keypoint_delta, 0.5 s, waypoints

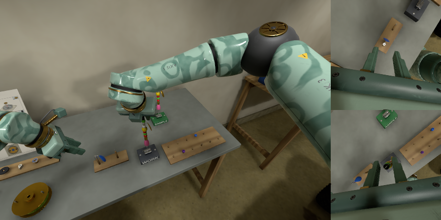R -82 367 381, 3 89 46, 100 0 -7, 28. L -316 453 306, 33 89 31, 69 0 -73, 34. Base. Camera 1464, 0 66 75, 100 0 0

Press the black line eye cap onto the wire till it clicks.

R505491477488501500512501498 L500500500501500500501500500 B501500500
